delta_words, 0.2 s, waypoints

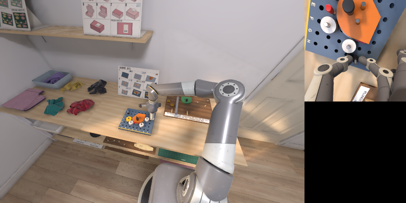R -9 710 503, -7 100 -3, -9 3 100, 14, tips 0 -18 176, 30 111 168, 0 19 178, -30 111 168. Base. Camera 758, 0 72 69, 100 0 0

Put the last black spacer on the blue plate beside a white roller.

R right 0 open 2t500498500i500500499m500501500r500500500 B500500500
